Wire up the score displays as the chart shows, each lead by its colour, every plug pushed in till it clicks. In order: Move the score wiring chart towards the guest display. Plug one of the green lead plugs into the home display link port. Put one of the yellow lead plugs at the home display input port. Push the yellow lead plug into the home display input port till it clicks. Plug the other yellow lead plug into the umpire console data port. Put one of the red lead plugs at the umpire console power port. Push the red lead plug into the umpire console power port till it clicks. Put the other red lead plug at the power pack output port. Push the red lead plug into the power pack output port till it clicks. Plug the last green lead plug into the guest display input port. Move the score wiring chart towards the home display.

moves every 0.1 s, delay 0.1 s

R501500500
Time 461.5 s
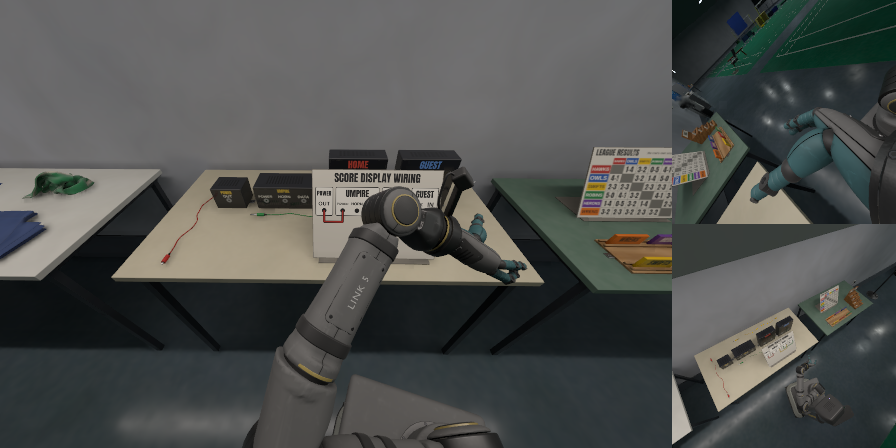C543 R565571315577527558546540421081t513490603i518589604m503590605e483589250 E516543

R502498501
R502493501e500493500
R502485501e500485500
R501477500e500477500
R501471500e500472500
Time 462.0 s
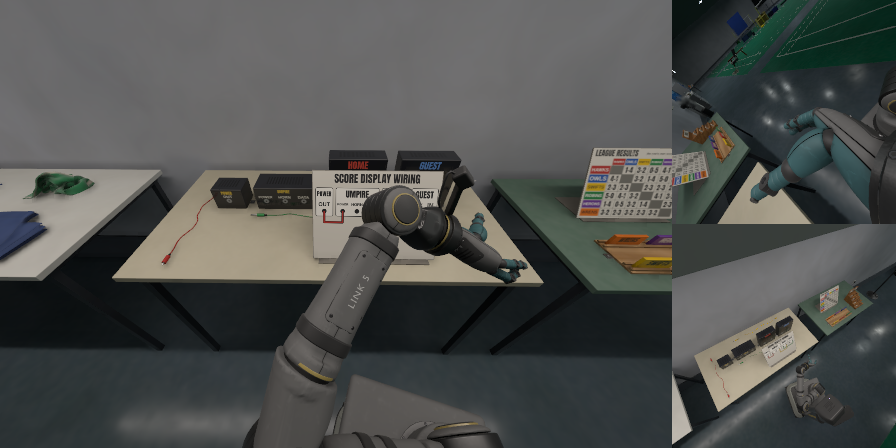C543 R565571315577527558546540421081t513490603i518589604m503590605e483588250 E516543

R501466500e501469501
R502467501e501469501
R502470501e501471501
R502472500e500473501
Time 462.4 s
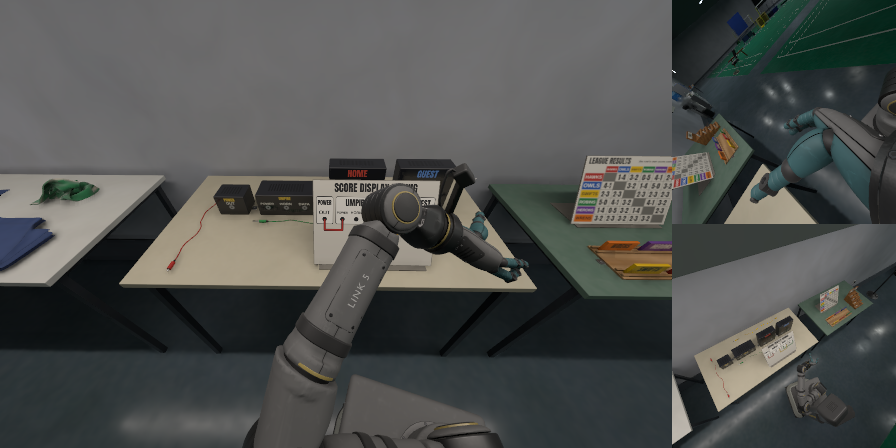C543 R565569315577527558546540421081t513490603i518589604m503590605e483587250 E516543

R501473500e500473500
R501473500e500473500
R501474501e500473500
R502473501e500473500
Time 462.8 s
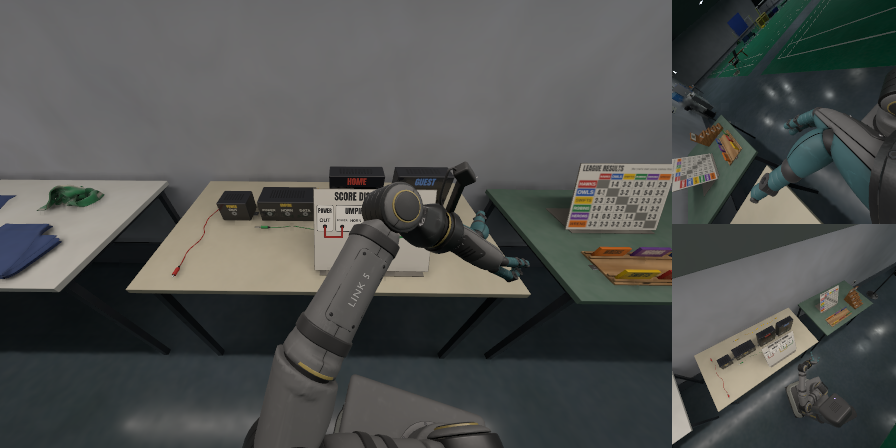C543 R564569315577527558546540421081t513490603i518589604m503590605e483587250 E516543

R502473501e500473500
R502473500e500473500
R502474500e500474500
R501478500e499476499
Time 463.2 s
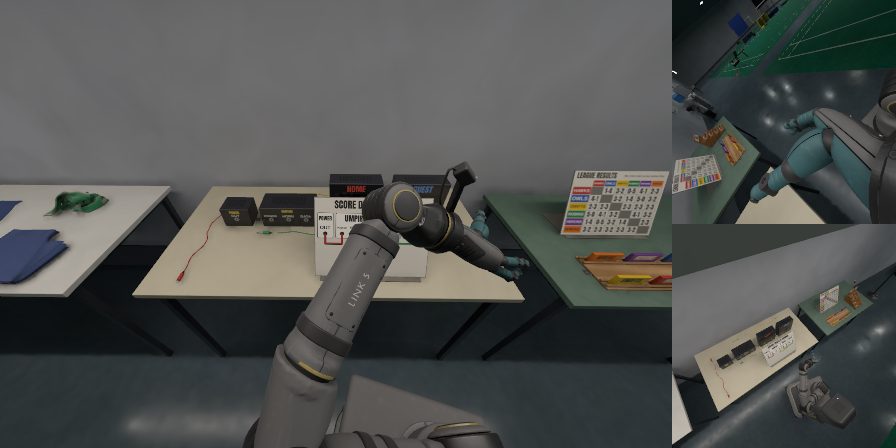C543 R565569315577527558546540421081t513490603i518589604m503590605e483587250 E516543

R501484501e499480499
R501491501
hold
hold
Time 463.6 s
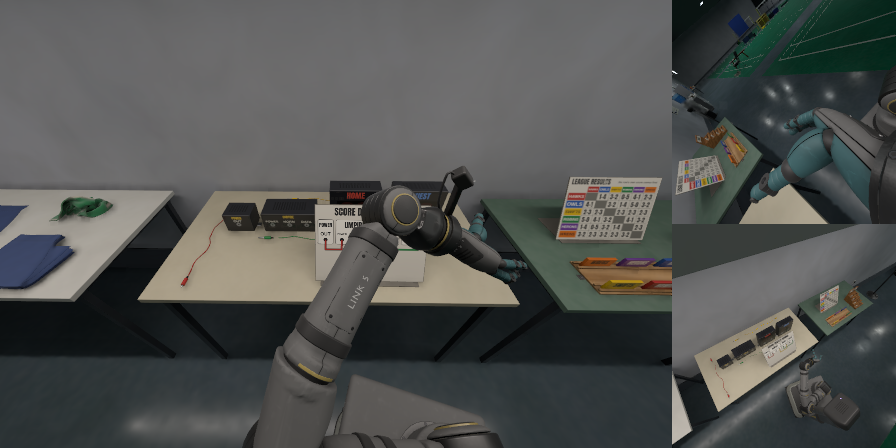C543 R564571315577527558546540421081t513490603i518589604m503590605e483589250 E516543

hold
hold
R503499502499499501500
R503499504498497501500e501497501
R504498508497493502500e502496502
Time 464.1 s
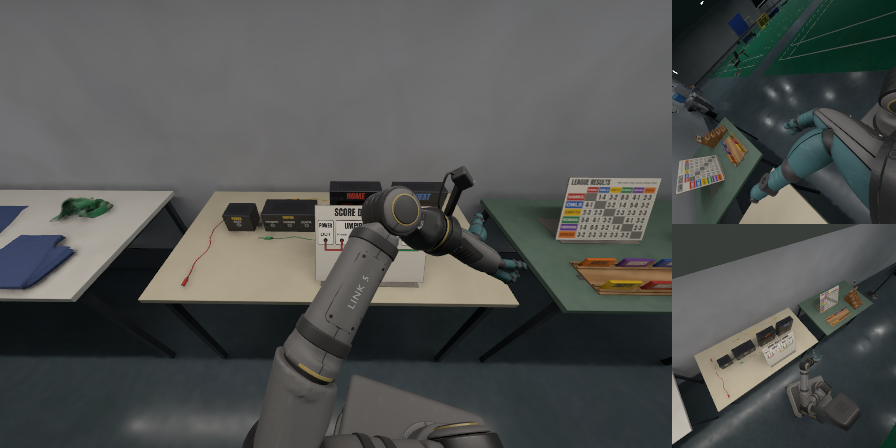C543 R565571316576528559546540421081t513490603i518589604m503590605e483588250 E516543

R505496512496489503500e502495502
R507495516494485504500e504491504
R508492520493482504500e506488504
R509489523491478504500e508485505
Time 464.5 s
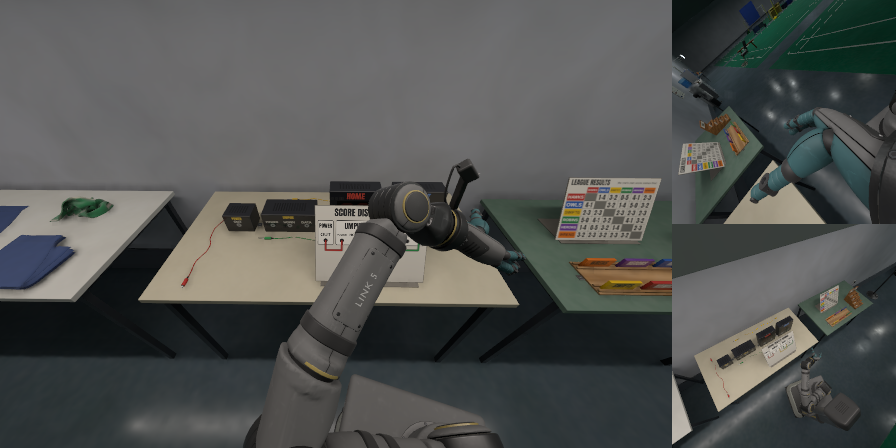C543 R566570320566534567556537426081t513490603i518589604m503590605e484586251 E516543

R510485525491474502500e509484505
R512480527491471500500e511482506
R514475527492469497500e512481506
R516469526493468493500e514479506
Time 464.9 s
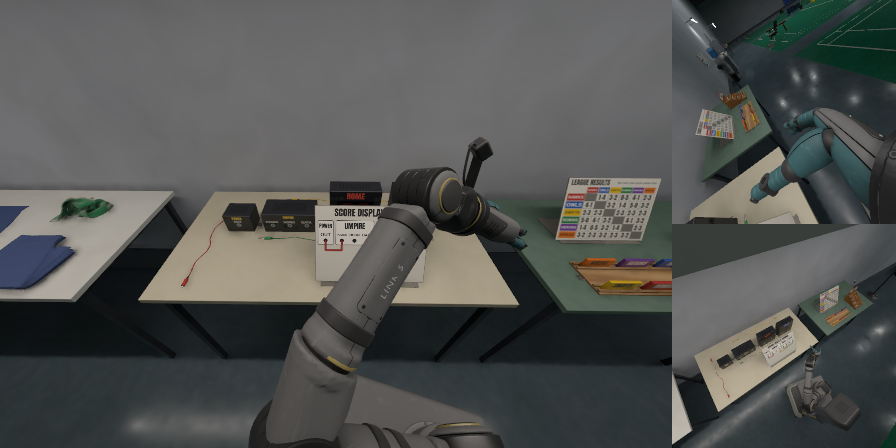C543 R568565329543543580576531443081t513490603i518589604m503590605e488580253 E516543

R519462523494467489500e516478506
R523456519494468484500e518477505
R529452513493470477500e521475504
R539456506486473469500e525472500
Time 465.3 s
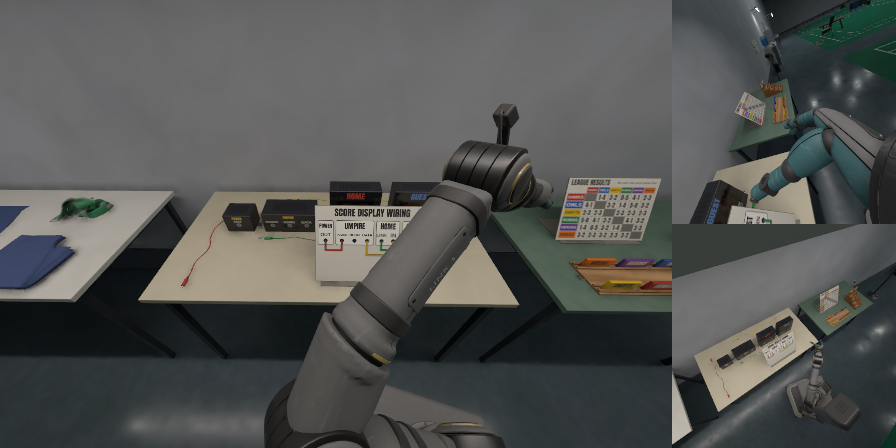C543 R574552336519545587595514472081t513490603i518589604m503590605e494573255 E516543

R550470502472477459500e531469493
R555490502457481451500e536467488
R551506509448482447500e539469485
R540511517446481446500e540471485
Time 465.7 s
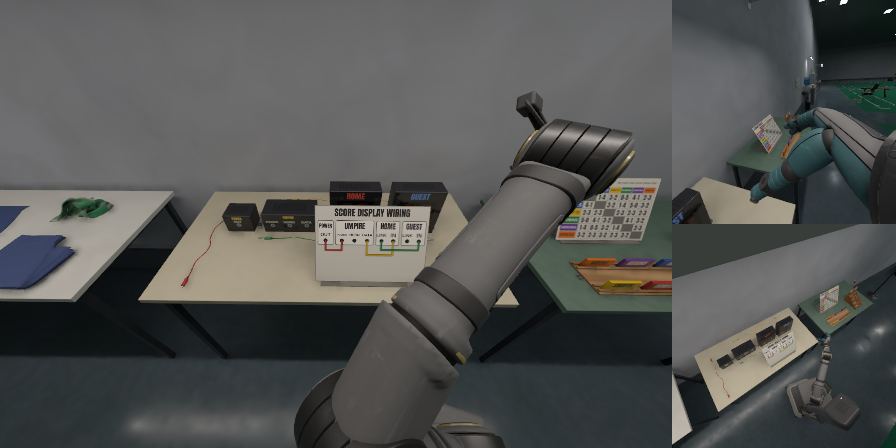C543 R590546337527566570592461501081t513490603i518589604m503590605e504562253 E516543

R528504525453479447500e542474483
R516491531466478453500e545477481
R506479536483477462500e548479481
R498476541494476471500e550483485
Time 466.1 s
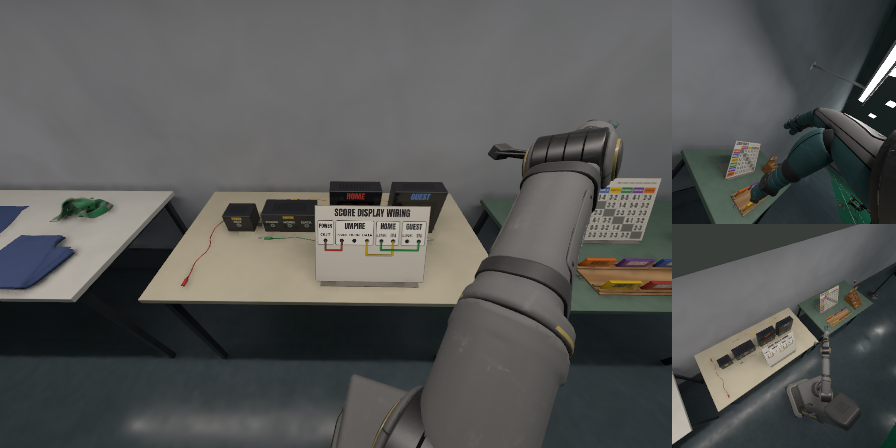C543 R598545344552571548555429544081t513490603i518589604m503590605e519554247 E516543

R491482547499474477500e549486493
R483493553499473480500e547490502
R475504558497472482500e542492510
R465515560495471482500e537495517
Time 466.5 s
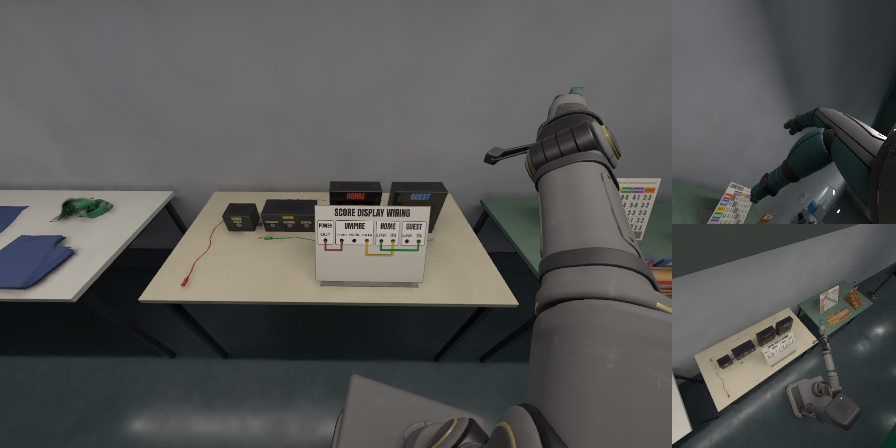C543 R593540361552559562521421557081t513490603i518589604m503590605e534550246 E516543

R457524559493471483500e531498522
R450532556492471484500
R446536551491472485500
R446540545491474486500
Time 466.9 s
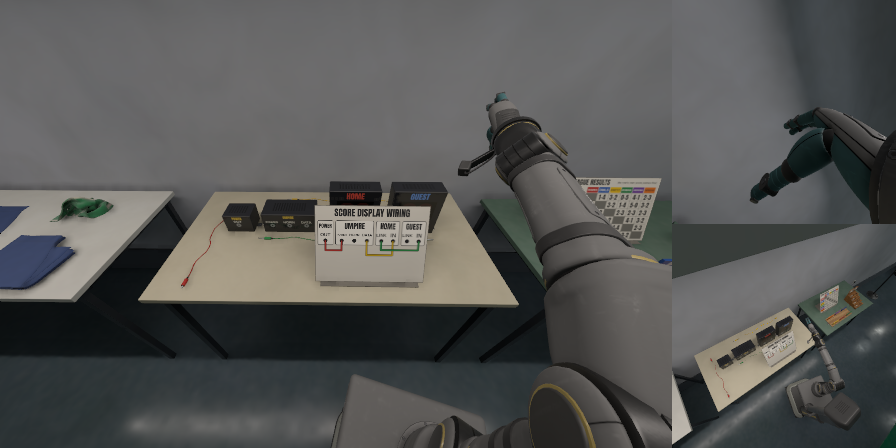C543 R577549380541555572487425565081t513490603i518589604m503590605e543550253 E516543

R448541539490475487500
R452540533491476489500e507505528
R459537527492478491500e503506526
R465532521493481493500
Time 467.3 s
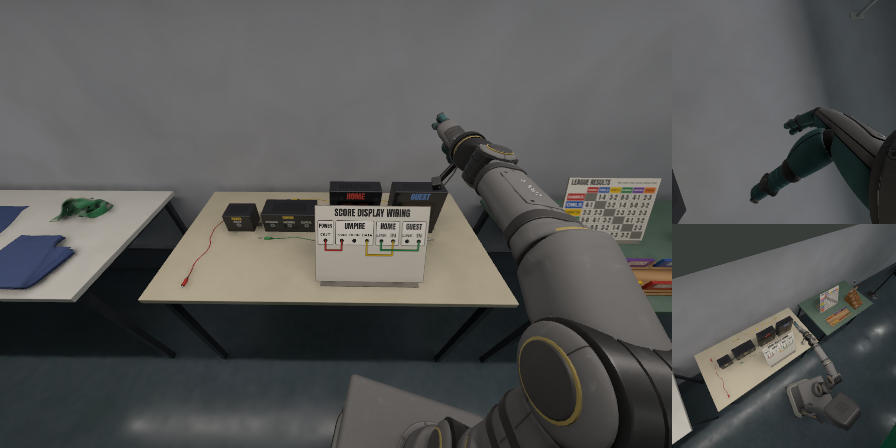C543 R560562392529558576459436565081t513490603i518589604m503590605e546551262 E516543

R472527516494485494500
R480520511496489496500
R488513506498493498500
hold
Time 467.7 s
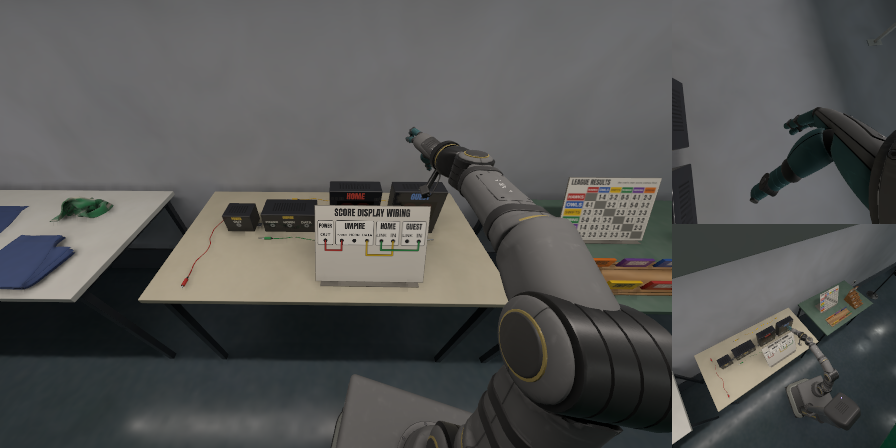C543 R552570396521561576446442561081t513490603i518589604m503590605e547553268 E516543

R499501501
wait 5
R502499500
hold
hold
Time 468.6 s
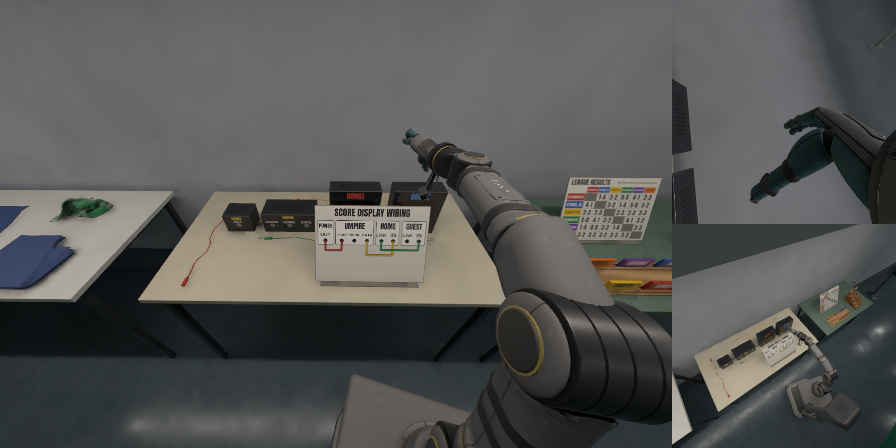C543 R552570397520561577446442561081t513490603i518589604m503590605e547553268 E516543

hold
hold
B502497503
B508489510
R502500500 B517477520
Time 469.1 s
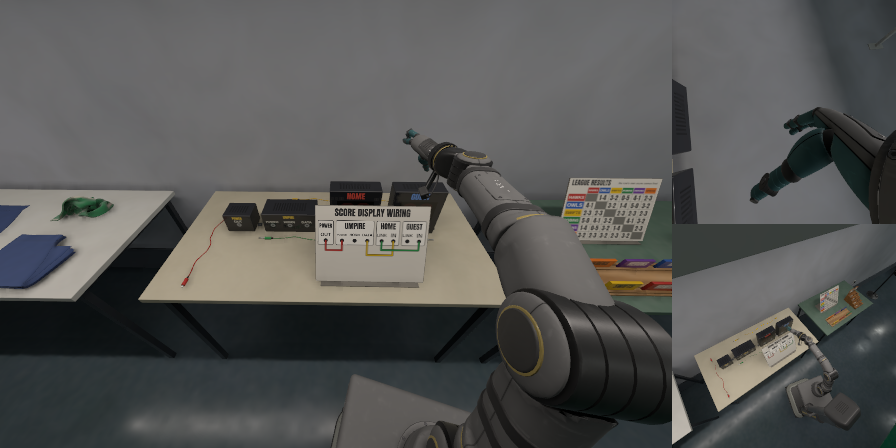C543 R552570397521561577446442561081t513490603i518589604m503590605e548553269 E516543

B526466530
B533458538
B538452544
B541448547
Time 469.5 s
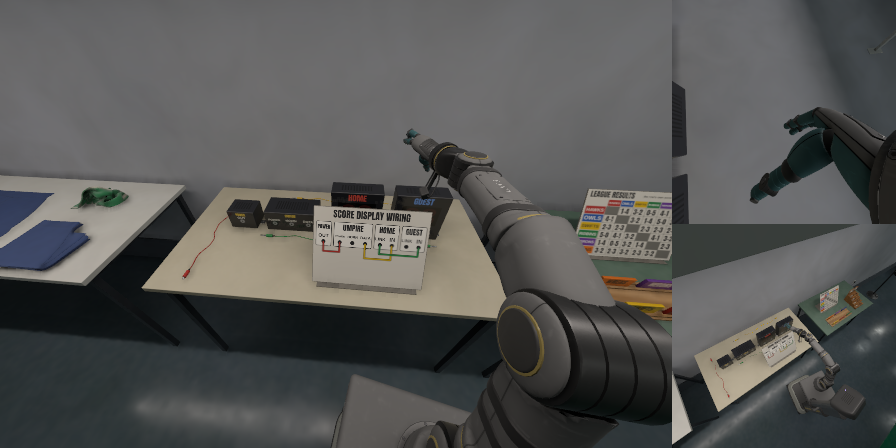C543 R552570396520561577446442561081t513490603i518589604m503590605e547553268 E516543

B542447548
B540450546
B536455541
B529462534
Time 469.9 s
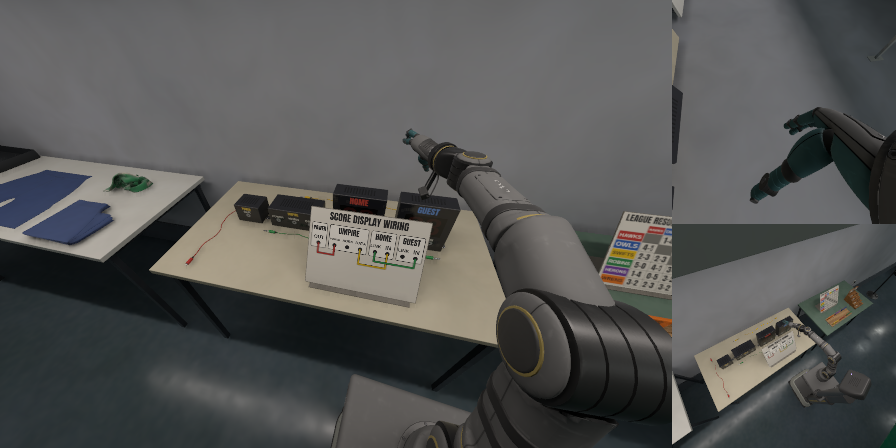C543 R551570396520561577446442561081t513490603i518589604m503590605e546553268 E516543

B521472526
B512483515
hold
hold
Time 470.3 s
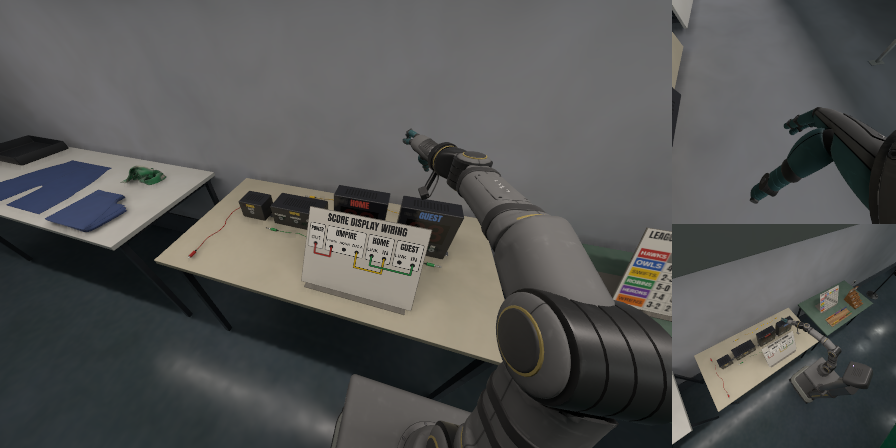C543 R551570396520561577446442561081t513490603i518589604m503590605e546553268 E516543

hold
hold
hold
hold
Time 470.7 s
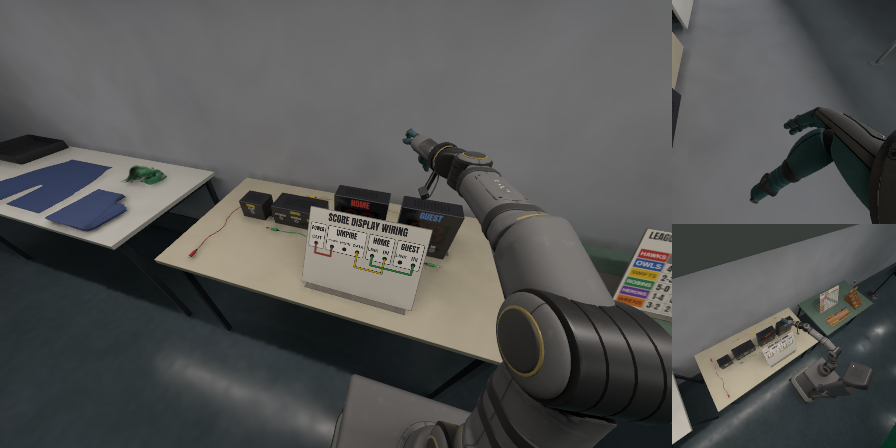C543 R552570396520561577446442561081t513490603i518589604m503590605e547553268 E516543

hold
E493501
E470506
E438513
E409519
E396522
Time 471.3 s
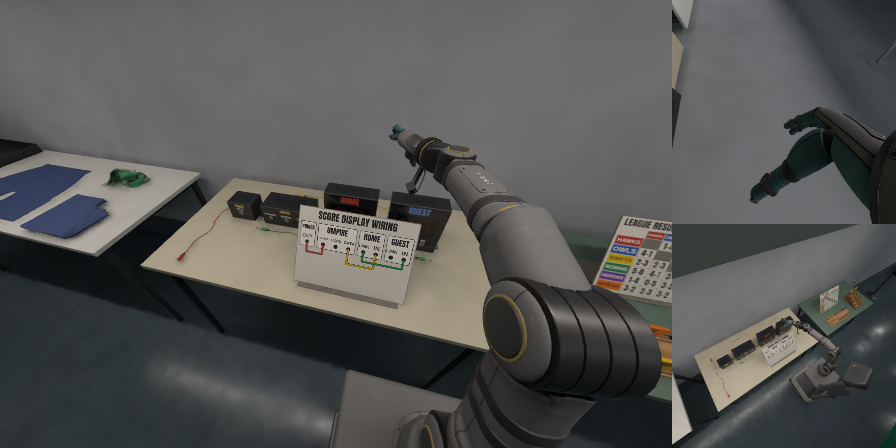C545 R529570403510561579438442553081t513490603i518589604m503590605e541552275 E509544

E405520
E434514
hold
hold
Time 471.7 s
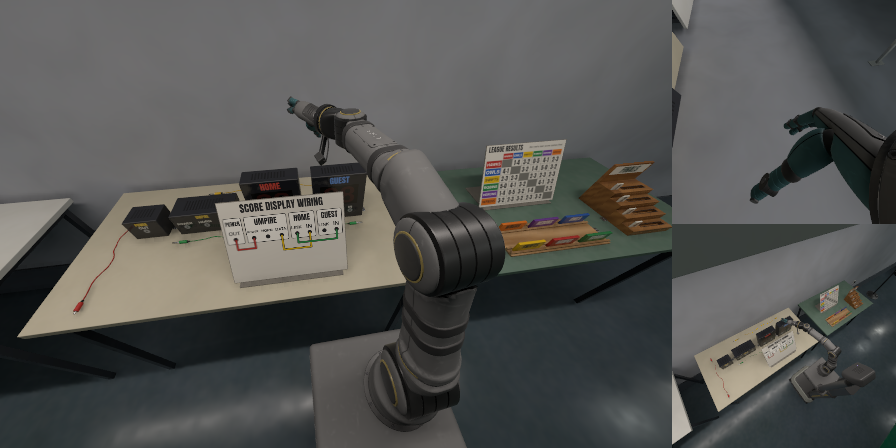C549 R466568404481561577423442528081t513490603i518589604m503590605e523551289 E488549

hold
hold
hold
hold
R500507494497503501500t500502501i500498501m500498500
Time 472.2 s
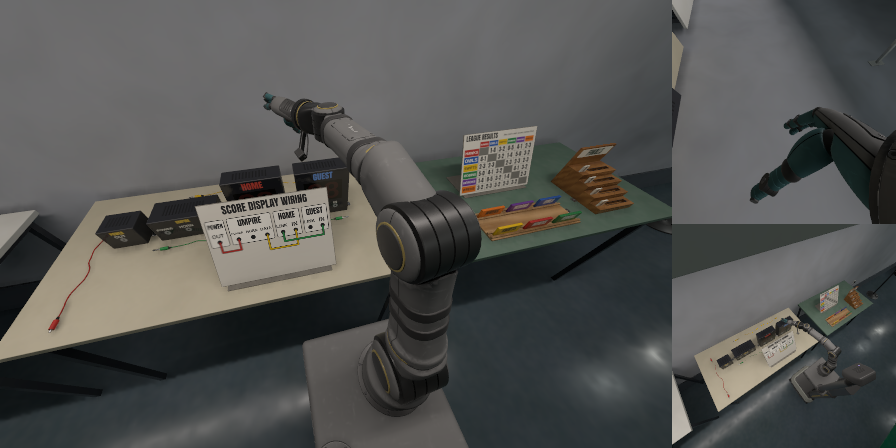C549 R461568403479561576423442525081t513490603i518589604m503590605e521551289 E486549

R500515488494507502500t500507501i500493501m500492500
R499524480490511504500t500511501i500489501m500488500
R498529476488513505500t500512500i500488500m500488500
R497532475486514506500t500512500i500489500m500488500
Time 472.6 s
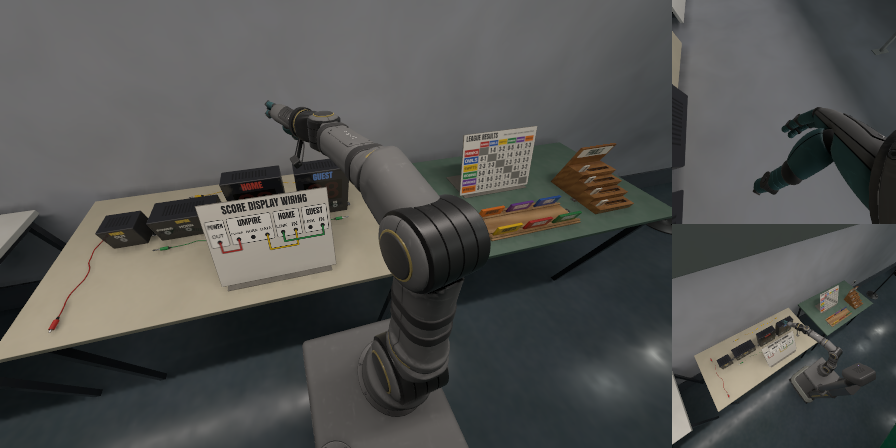C549 R460574398484567573428442538065t513500605i518578606m503578605e522550285 E486549

R497532476485514506500t500512500i500489500m500488500
R497531479484514507500t500514500i500488500m500488500
R496530482483513508500t500504500i500496500m500495500
R495528485482512509500t500510499i500495499m500497499
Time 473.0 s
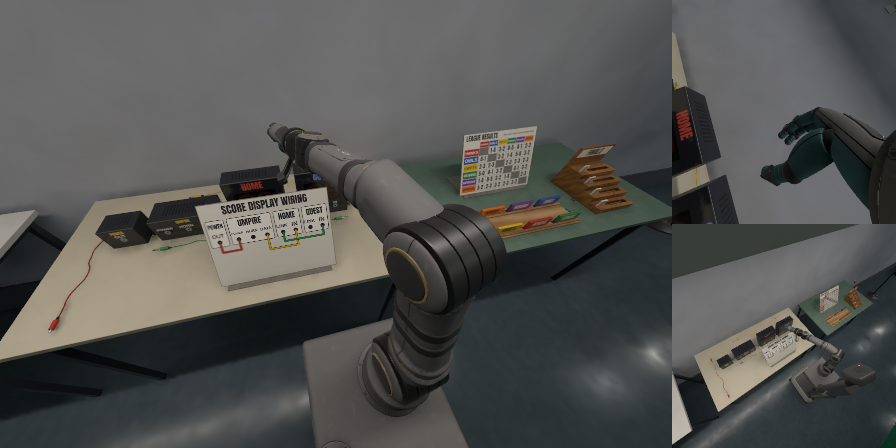C549 R459584390489577562440445558039t513514605i518565606m503565605e522549281 E486549

R495527487482512509500t499500500i500497500m500498500
R495525490481511510500t500503500i500496500m500495500
R494524491481510510500t501508499i500494500m500497500
R495522494480509511500t502523494i500485497m500492498
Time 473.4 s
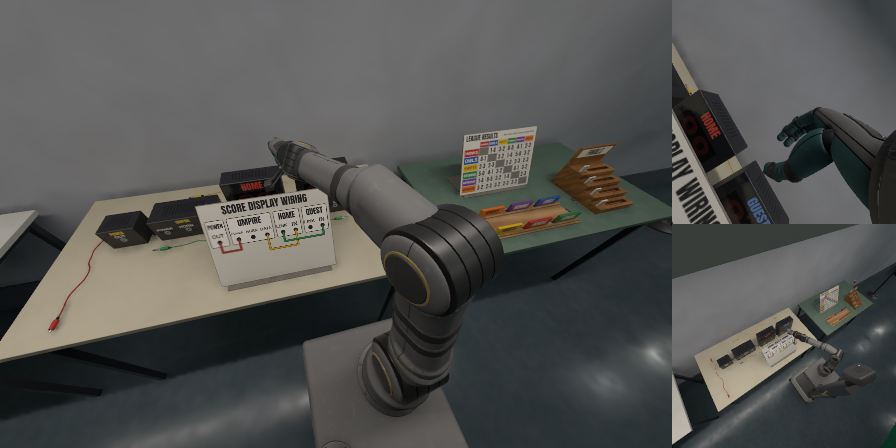C549 R457593386487587547454453575031t513518604i518561605m504562605e521549282 E486549

R495521496480508512500t500503500i500497500m500499500
R496520498480508512500t499493502i500504501
R496518499480507512500
R496518500480506513500t500493501
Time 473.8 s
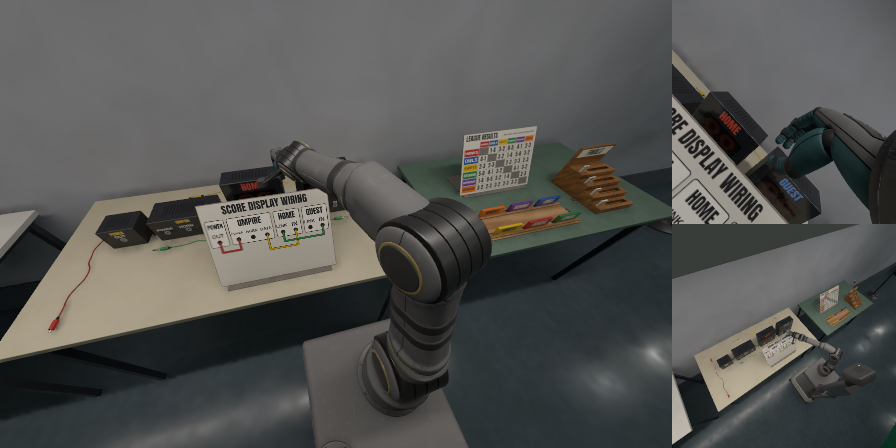C549 R456600384478594528467466588027t512520605i518559606m504560605e520550285 E486549

R496517501480505513500t500498500
R496517502480505513500
R496516503480505513500
R496515505480504513500
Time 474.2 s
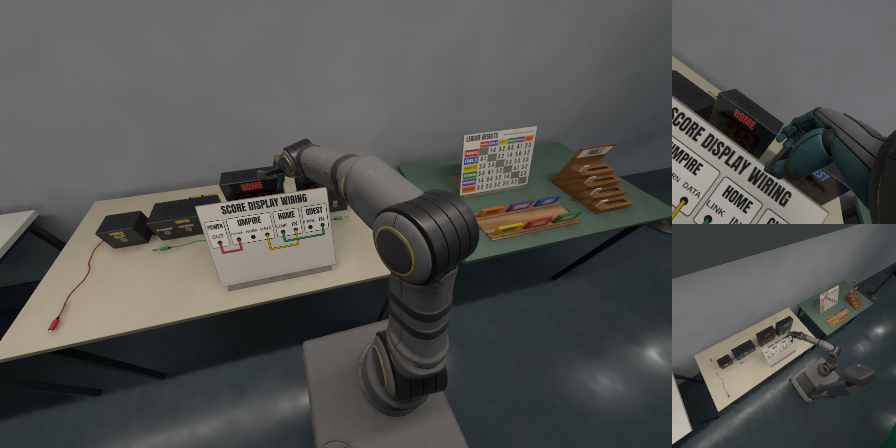C549 R454606383466594508476483596029t513518605i518560606m504560605e521551291 E486549

R495515506480504513500
R495514507479503513500
R494513507479503512500
R494512509479502512500
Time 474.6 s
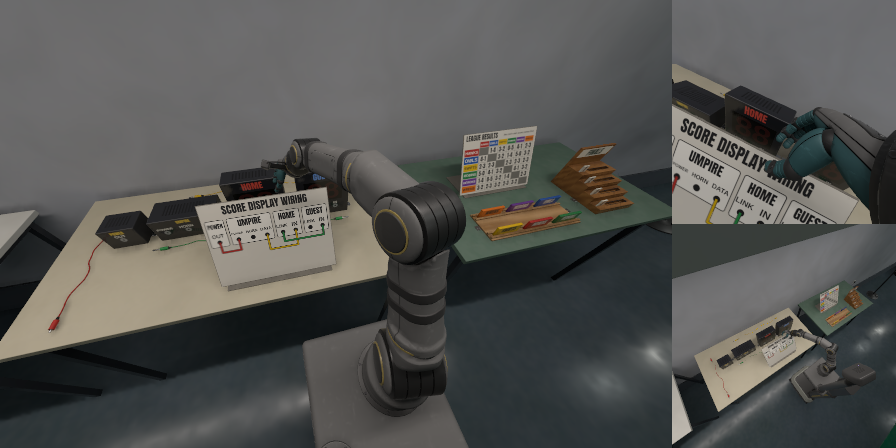C549 R451611385453587488481503598029t513518605i518560606m504560605e522555300 E486549

R493512510479502511500
R492511513479502511500e503523535
R491510514478503511500
R490507516478503510500
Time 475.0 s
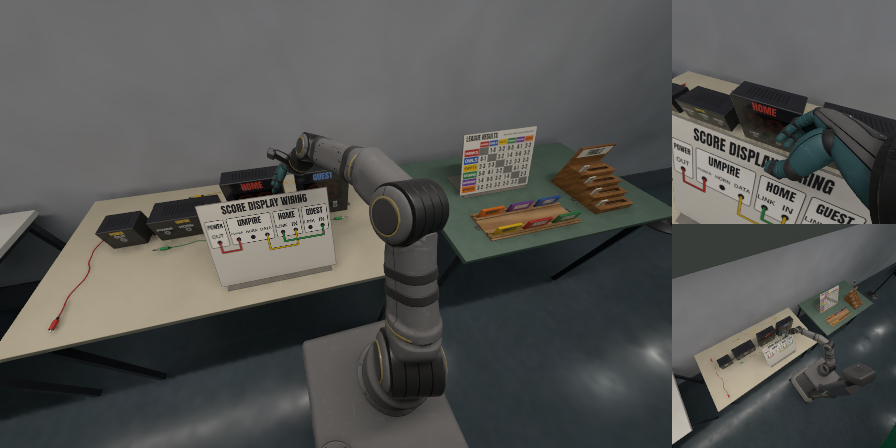C549 R448614388442576470482524595029t513518605i518560606m504560605e522562310 E486549

R488506516479502509500
R488504516481502508500
R489504514484501507500
R492503511487501505500
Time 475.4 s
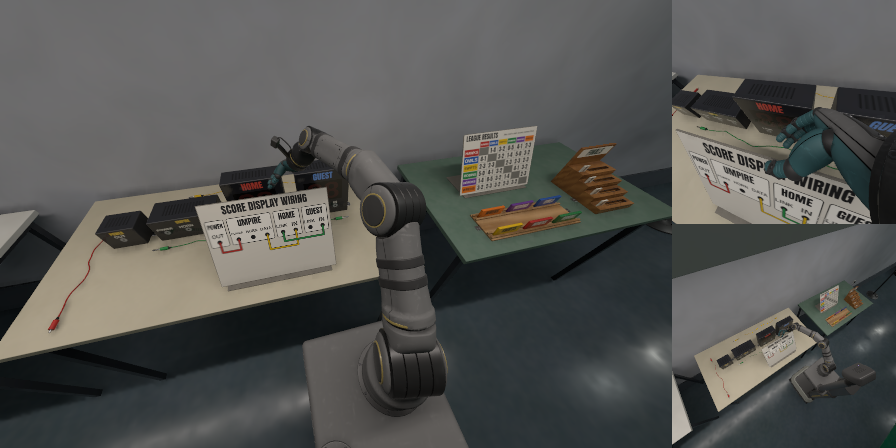C549 R444615392435562456481543588030t513518605i518560606m504560605e519572320 E486549

R495502508491501503500
hold
hold
R500499500500500501500
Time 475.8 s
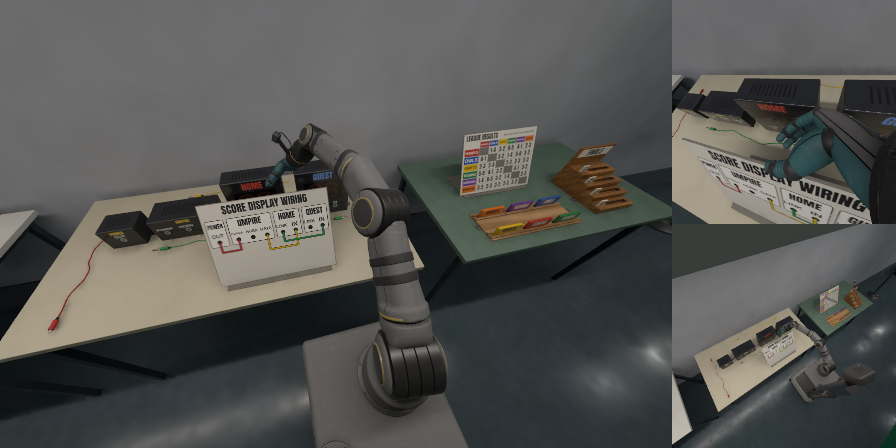C549 R442616394433556452481550585030t513518605i518560606m504560605e517577324 E486549

hold
hold
hold
hold
R500504496
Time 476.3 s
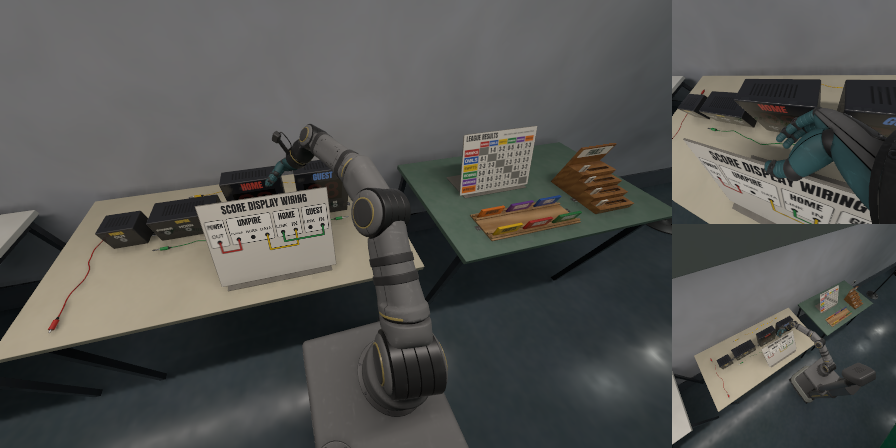C549 R442616394433556452480549585030t513518605i518560606m504560605e517577324 E486549

R500509492
R499515487
R499518485
R498519484
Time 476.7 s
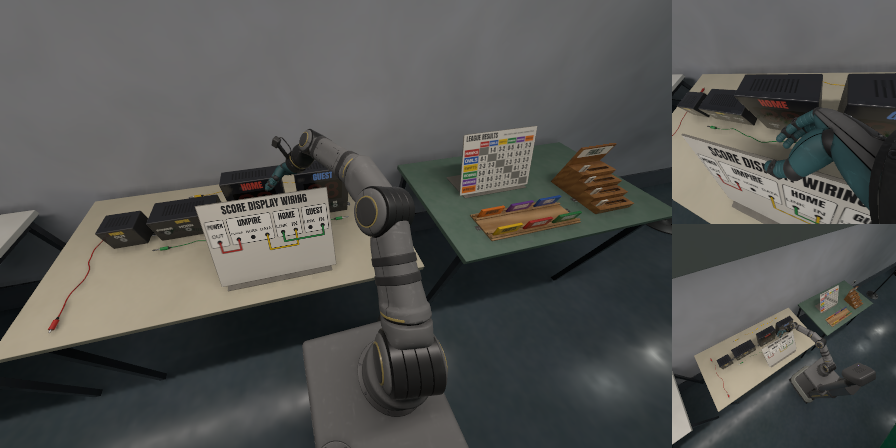C549 R442620391433556452480549585030t513518605i518560606m504560605e519574322 E486549

R497519485
R496518487
R496516489
R497513492
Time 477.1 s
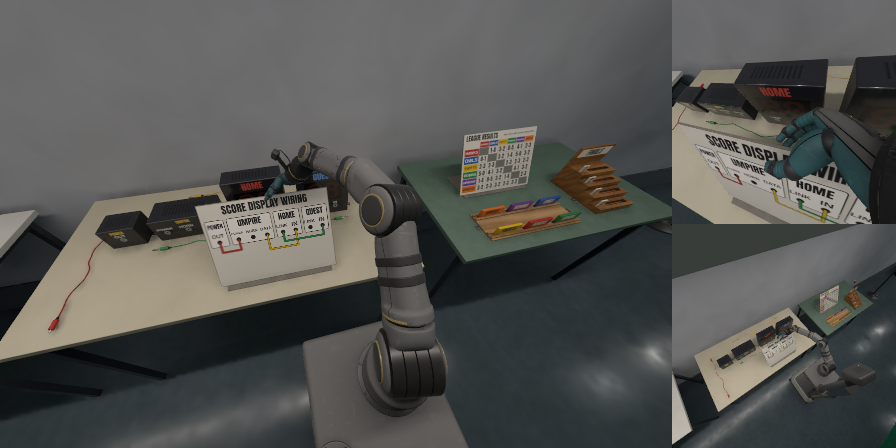C549 R440626386433556452480549585030t513518605i518560606m504560605e520572321 E486549

R498509494
hold
hold
hold
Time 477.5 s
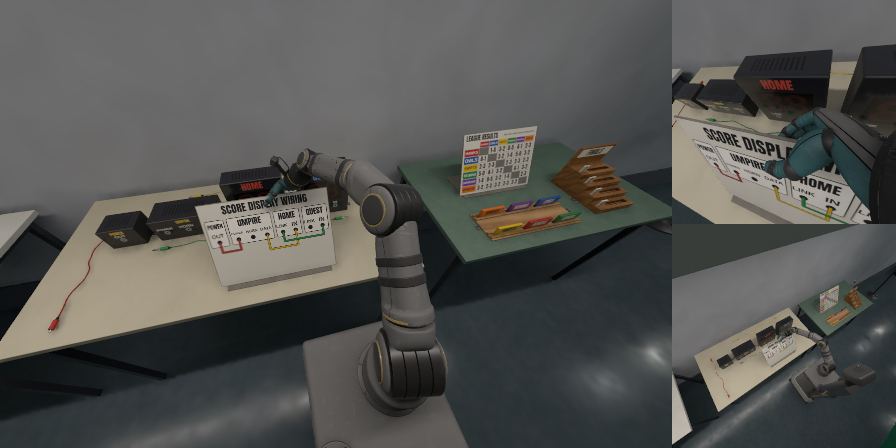C549 R440628385433556452480549585030t513518605i518560606m504560605e521572321 E486549

Rt500504500i500496500m500498500
Rt500506500i500494500m500495500
Rt500506500i500493500
Rt500505500i500493500m500495500
Rt500505500i500493500m500495500
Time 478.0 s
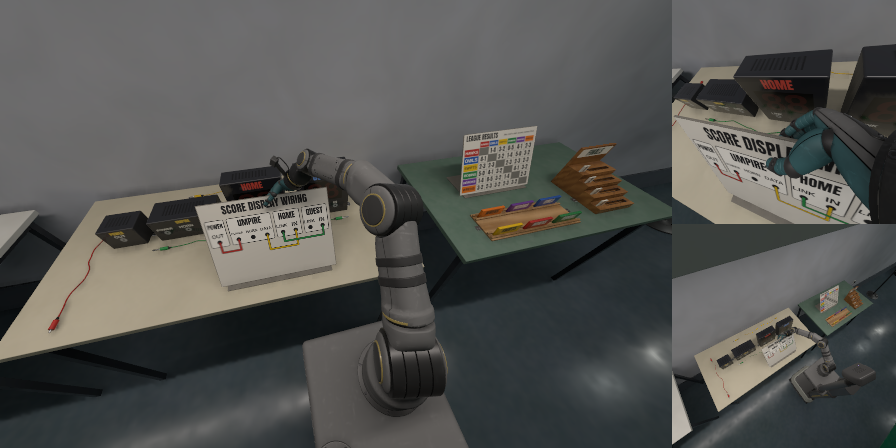C549 R440628385433556452480549585019t513524605i518554606m504556605e521572321 E486549

Rt500505500i500493500m500495500
Rt500505500i500498499m500495500
Rt500505500m500495500
Rt500505500m500495500
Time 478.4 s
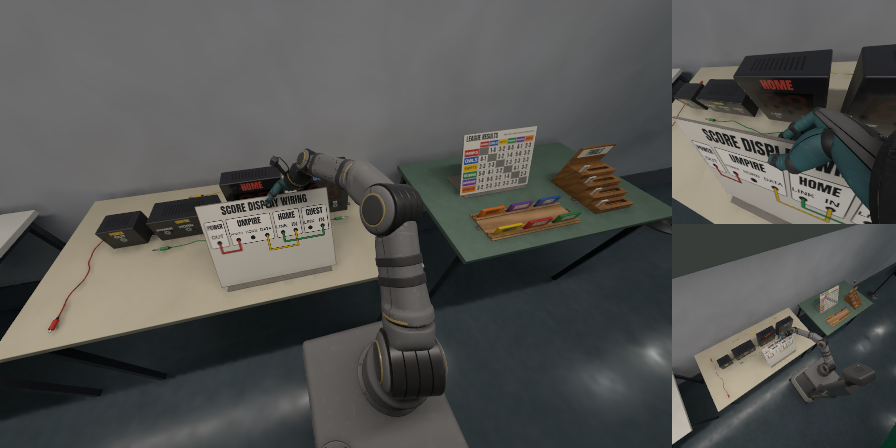C549 R440628385433556452480549585008t513529605i518549606m504550605e521572321 E486549

Rt500505500m500497500
Rt500505500m500501500
Rt501508497i500495498m500497498
Rt502519491i499487495m500492496
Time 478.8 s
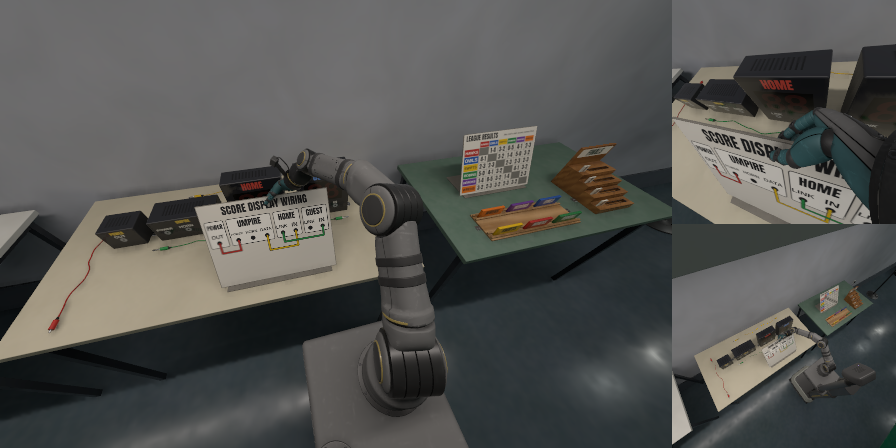C549 R440628384433556452480549585000t513535605i518548605m503549605e521572321 E486549

Rt504528483i499480491m501488494
R501499499t504529482i499480490m501488494
R503496494502500501500m501488494
R504492488505500501500
R506488480509500502500i500480490
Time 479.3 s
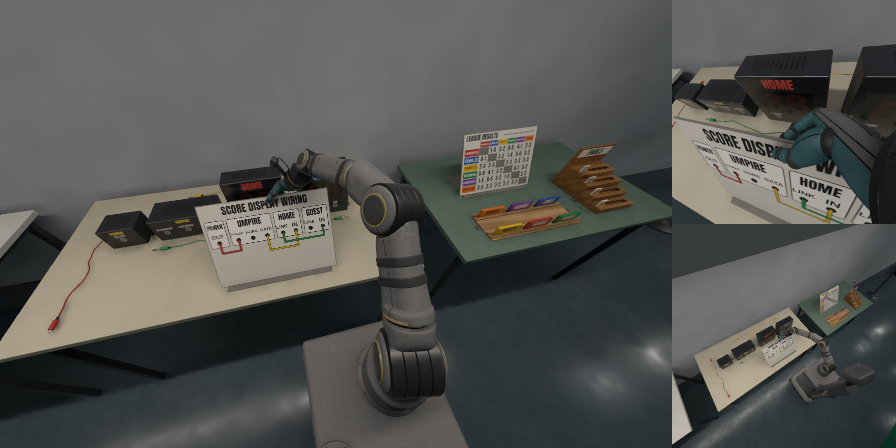C549 R440628383432556453480548586000t513537603i516547604m506547605e522570319 E486549

R507485474511500503500
R508483470513500503500
R509482468513499503500
R509482467513499503500
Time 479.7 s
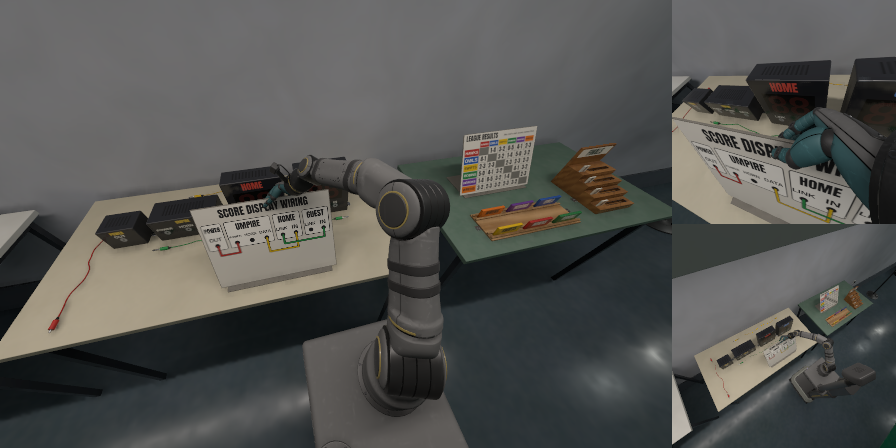C549 R442623374430560461479535591000t513536603i518547604m506547605e527561310 E486549

R509483467513499503500
R508482469512500503500
R508481474510500502500
R508478481507501501500
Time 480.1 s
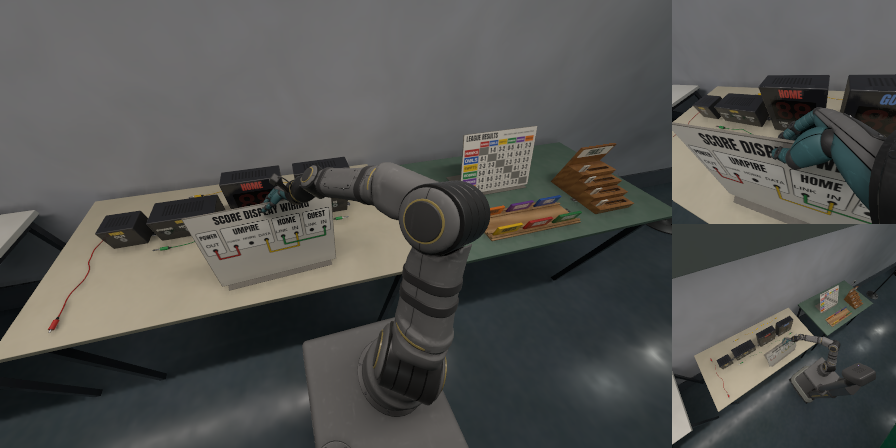C549 R445617365428563470478521595000t513536604i518546604m506547605e532554298 E486549

R510477488505502501500e503488470
R515479495503505501500
R522482500501508501500t505529483i499482491m498487494
R529488504500511500500
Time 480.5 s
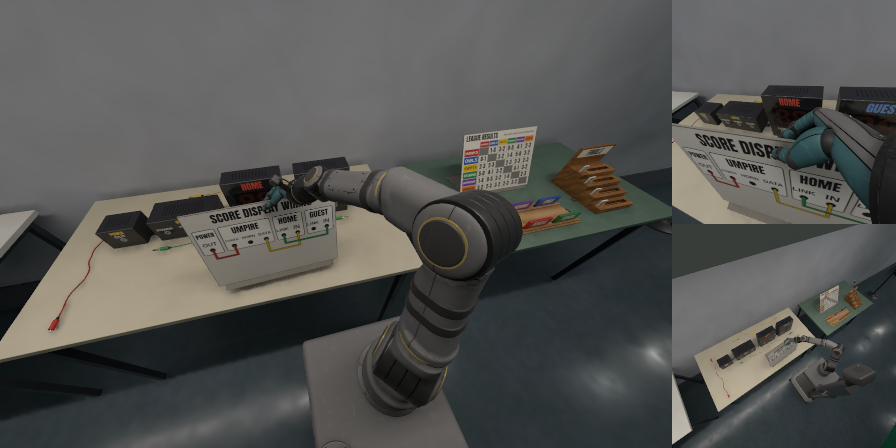C549 R449610362426563476482516597000t513536603i517546604m505547605e532550288 E486549

R534494506499513500500
R539499507499514500500e454495457
R542501508499515500500i500481490m502489494
R548499509500517500500
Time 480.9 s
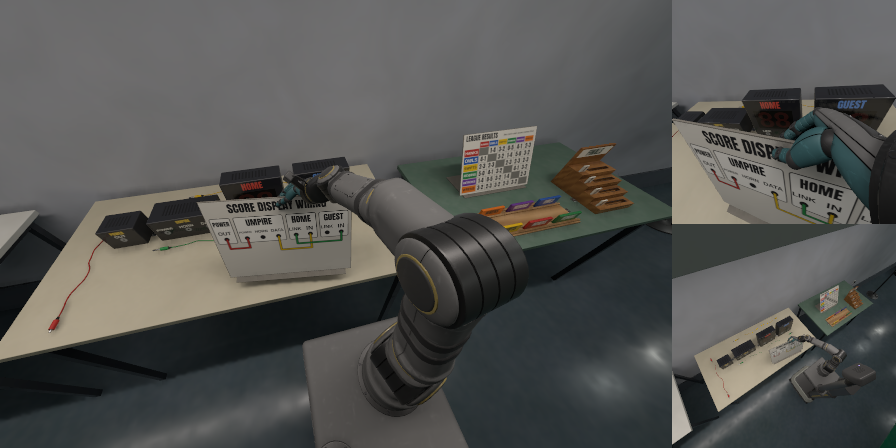C549 R460610364424564487497517599000t513536604i516547605m502546605e520548275 E486549

R553497510501519500500
R558497510501521500500
R561498510500522500500e478507481
R562499510500522500500m500488493e482506487
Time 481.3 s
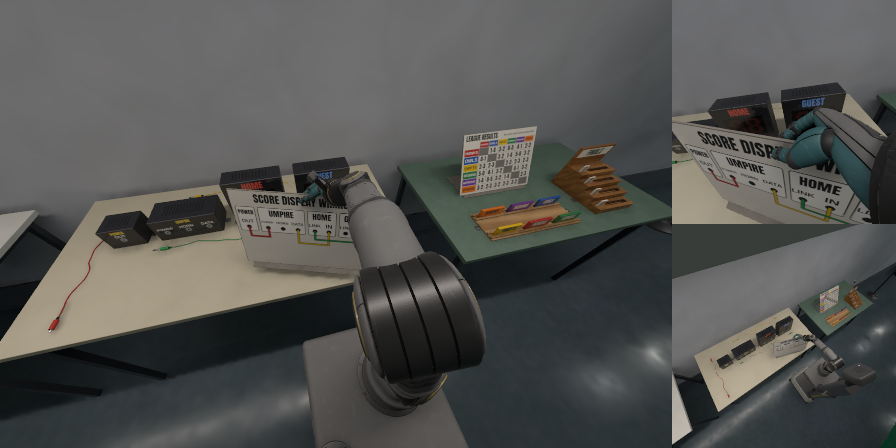C549 R478609368423563505519516597000t513536604i517546604m504547605e511550266 E486549

R563500510499522500500e485505492
R563500510500522500500e490504496
R563500510500522500500e493503499
R561499510500522500500e495502502
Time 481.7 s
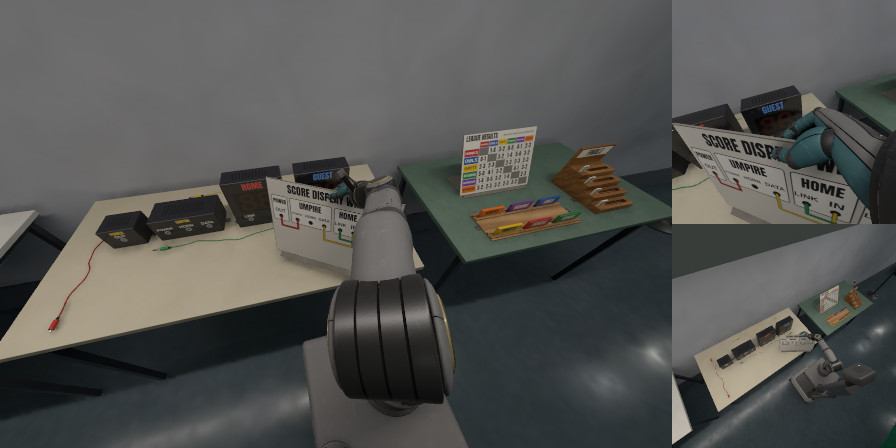C549 R498609372426563524542516589000t513536604i517547604m503546605e507551264 E486549

R560499510499522500500e497500505
R558499511499522500500e499499508
R557499512500522500500e502499510
R556500512500522499500
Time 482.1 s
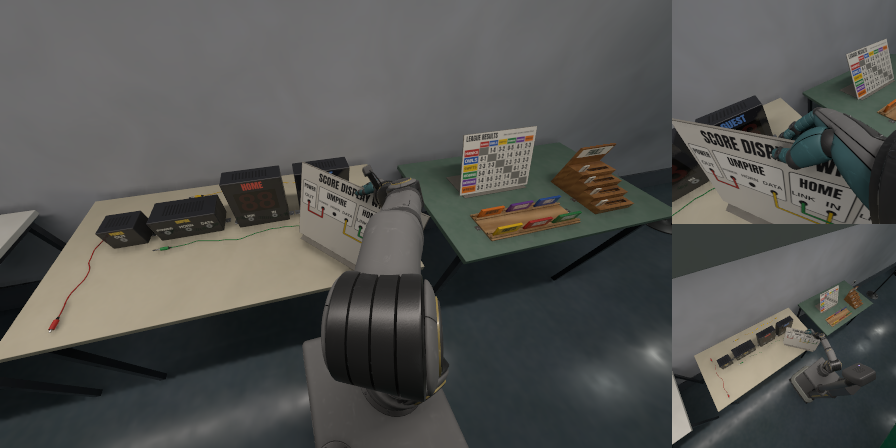C549 R518609376434563541563517576000t513536604i517547604m502546605e507551267 E486549

R554499513500522499500
R551499514500522500500
R547499516500522500500
R541500518500522500500e505499519
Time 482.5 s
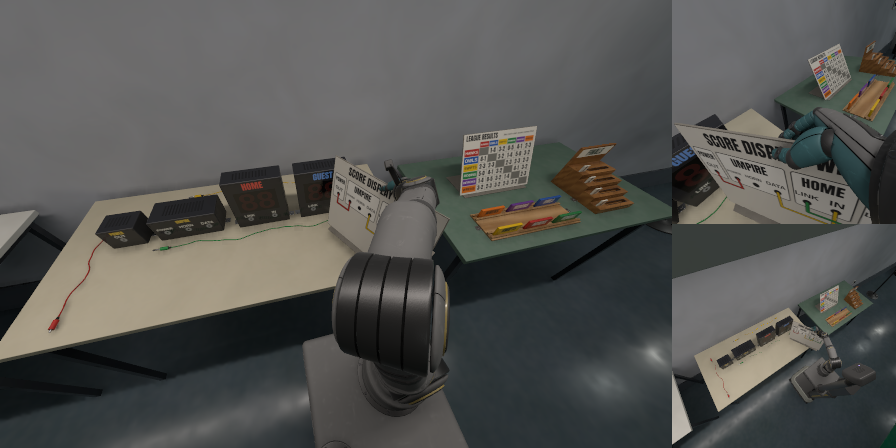C549 R535609381446563555579516558000t513536604i517547604m502547605e509550271 E486549

R536499520500521500500e499501522
R529498523500520500500e490505526
R522498525501518499500e481510530
R513500528500516499500e472516535
